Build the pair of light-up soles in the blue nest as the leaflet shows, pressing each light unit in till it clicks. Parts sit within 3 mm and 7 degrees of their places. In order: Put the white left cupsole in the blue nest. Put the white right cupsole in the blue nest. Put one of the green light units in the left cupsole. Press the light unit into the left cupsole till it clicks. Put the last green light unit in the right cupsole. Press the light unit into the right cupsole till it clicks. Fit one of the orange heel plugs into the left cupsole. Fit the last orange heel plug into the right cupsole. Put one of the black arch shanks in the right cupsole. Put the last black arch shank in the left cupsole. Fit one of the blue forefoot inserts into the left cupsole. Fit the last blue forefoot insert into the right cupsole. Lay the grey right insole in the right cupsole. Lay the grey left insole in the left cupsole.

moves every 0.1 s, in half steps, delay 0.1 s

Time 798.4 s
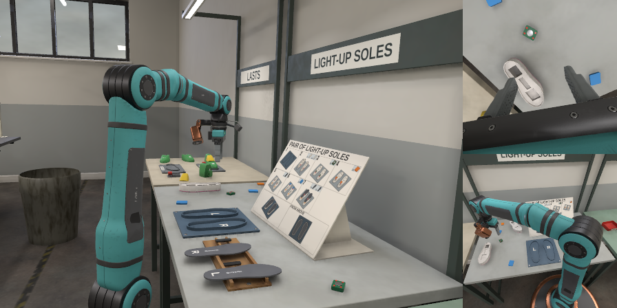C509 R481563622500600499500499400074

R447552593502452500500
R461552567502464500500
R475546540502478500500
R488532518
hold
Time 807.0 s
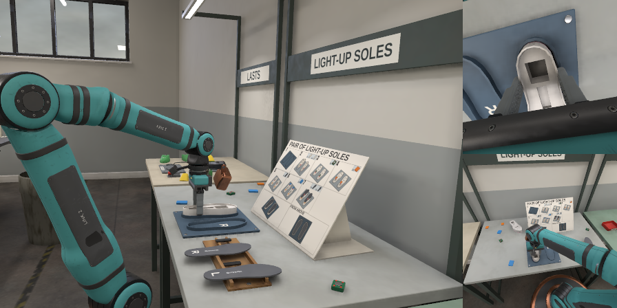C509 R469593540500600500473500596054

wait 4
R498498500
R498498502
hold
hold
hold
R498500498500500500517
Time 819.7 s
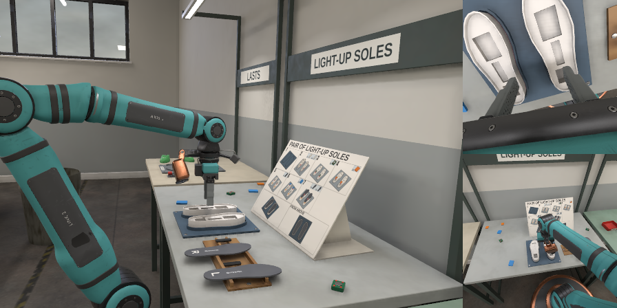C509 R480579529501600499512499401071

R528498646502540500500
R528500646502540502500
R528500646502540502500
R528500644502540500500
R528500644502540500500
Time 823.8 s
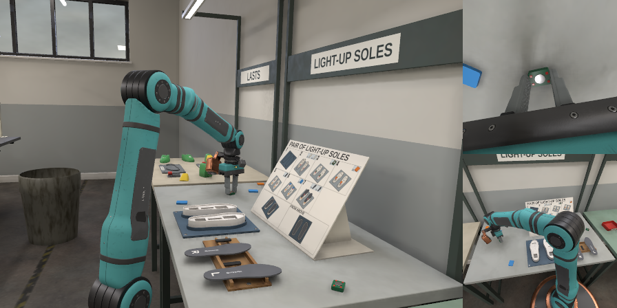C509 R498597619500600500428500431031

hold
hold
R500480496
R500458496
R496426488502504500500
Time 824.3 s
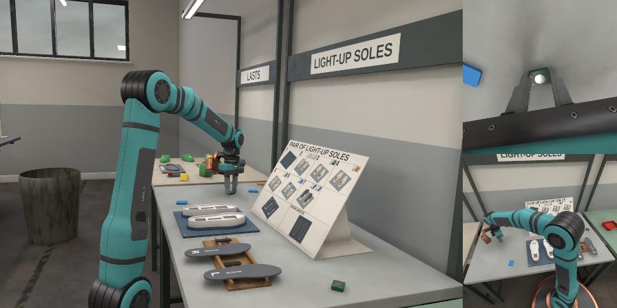C509 R498595619500600500428500431031

R490408476500508500500
R477410442500514500500
R463428408500518500500
R452458379500522500500
R446478367500524500500
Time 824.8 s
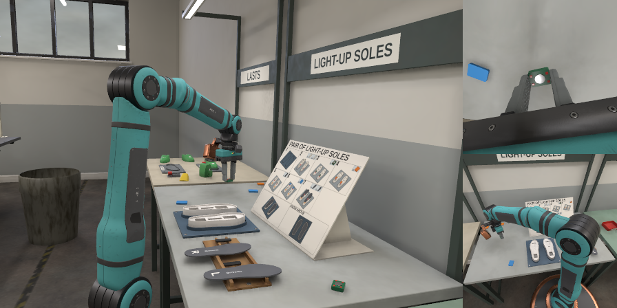C509 R493579607501600500421500438031

R444492365500524502500
R444498365500522502500
R444498363500522500500
R444498363500522500500
R444498363498522500500
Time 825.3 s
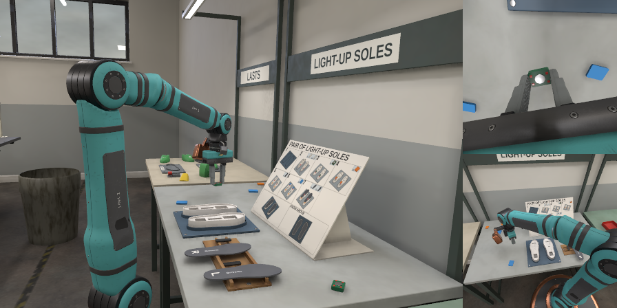C509 R481579578500600500412500452031

R444498363498522500500
R444500363498524500500
R444502365500522500500
R448508377500522500500
R455514393500518500500
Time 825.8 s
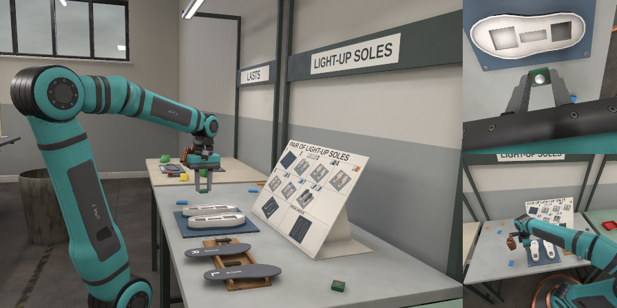C509 R470579550500600501406500467031

R467522420498512500500
R477524448
R488520474498502500500
hold
hold
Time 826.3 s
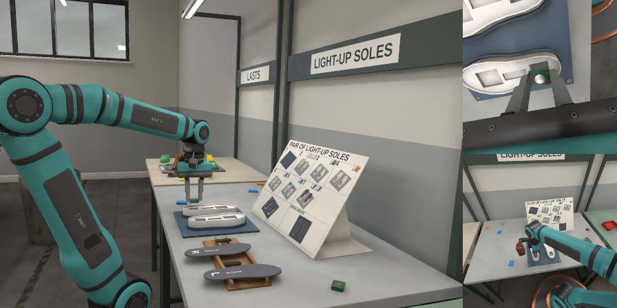C509 R465584539500600500404500473031

R500498500
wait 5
R500498502
hold
hold
hold
R498510498
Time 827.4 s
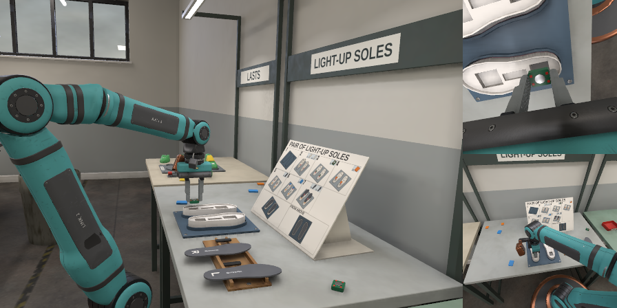C509 R466584539500600500404500473031

R498522498
R498530498
R500530500
R500526500
R500518500
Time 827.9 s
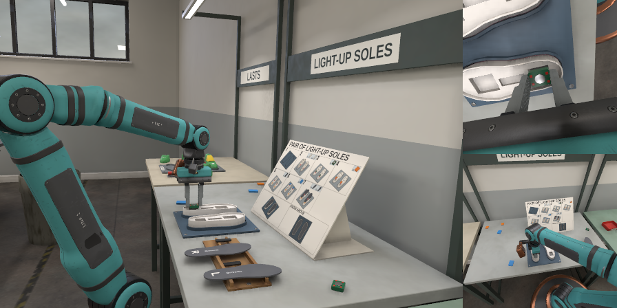C509 R466589539500600500404500473031

R498510500
hold
hold
hold
R500500498502500500510
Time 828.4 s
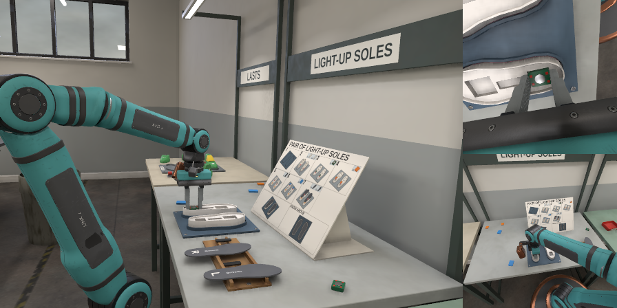C509 R466591539500600500404500473031

R500500498502500500506
hold
hold
hold
hold
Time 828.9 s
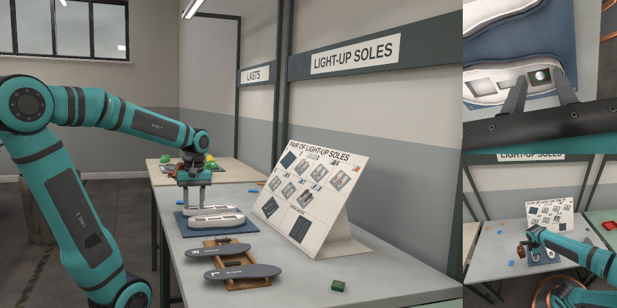C509 R466591539500600500404500472040

hold
hold
hold
R498498500500500500463
hold
hold
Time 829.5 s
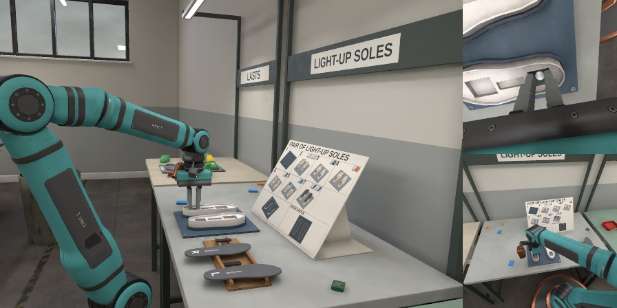C509 R466591539500600500404500473000

R500498500
R500500500
R500504500
R500510500
R500516500
R500518498
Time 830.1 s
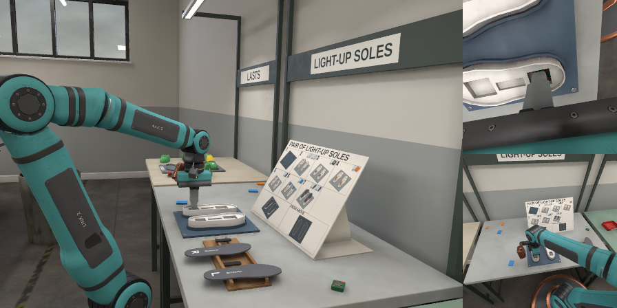C509 R466592539500600500404500473000

R498520498
R498522498
R498528498
R498530500
R498532498
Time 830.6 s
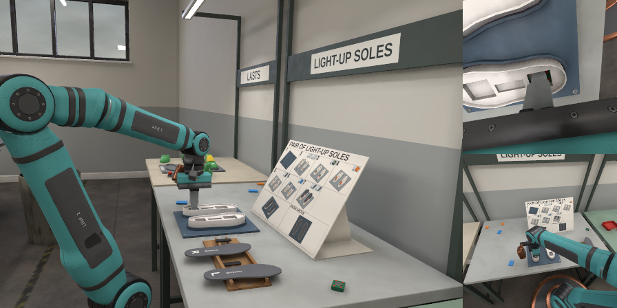C509 R466593539501600501404501473000

R498534498
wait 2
R498516498
R498498498
R498478498
R500458496498502502500
R512434482498510500500
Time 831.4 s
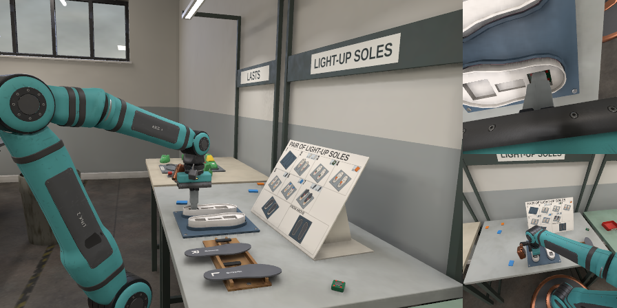C509 R466590539500600500404500473000

R528426462500518500500
R545436433500532500500
R557456413500544500540
R567476403498552500540
R569490399498554498536
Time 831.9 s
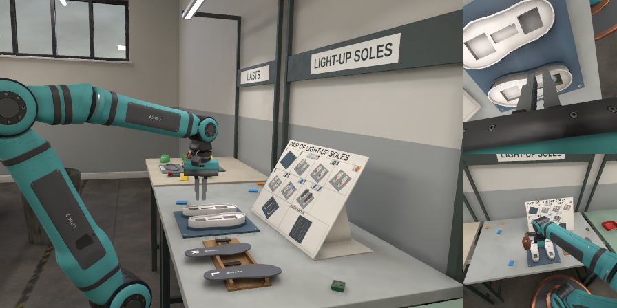C509 R475579526499600501400499495032

R571498397498554498500
R571500395498556498500
R573500395498556500500
R575500393498558500500
R577500391498558500500
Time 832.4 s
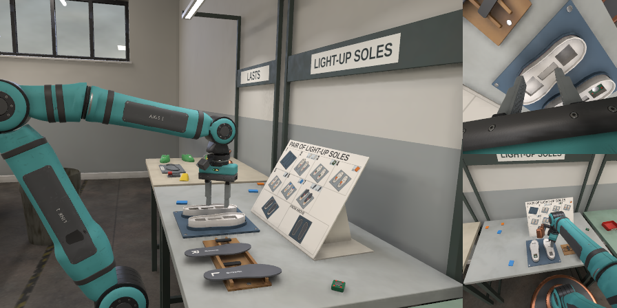C509 R490579505499600501406499535047

R579500387498560498500
R580498383498562498500
R582500379496564498500
R584498377496564500500
R586500379496564500500
